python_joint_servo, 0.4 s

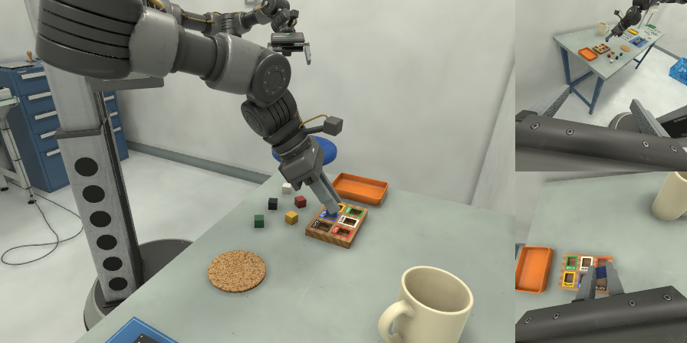R joints 89 94 -109 120 -46 -36 -47, 412 -601 81, 51 -28 -82, -49 -87 -1, 19. L joints 73 27 -58 89 -67 23 -126, 540 15 239, -16 -85 -50, -98 19 1, 110. Torso joints 720. Camera 150 -1089 416, 21 87 -45, 97 -25 -2
right.servo_j([1.547, 1.645, -1.901, 2.089, -0.809, -0.633, -0.821])
right.gripper.move(0.019)
left.servo_j([1.267, 0.469, -1.020, 1.550, -1.171, 0.409, -2.204])
left.gripper.move(0.110)
torso.move(0.720)

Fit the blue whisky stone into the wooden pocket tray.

right.servo_j([1.514, 1.376, -1.900, 2.121, -1.152, -0.819, -0.145])
right.gripper.move(0.000)
left.servo_j([1.267, 0.470, -1.019, 1.554, -1.170, 0.407, -2.202])
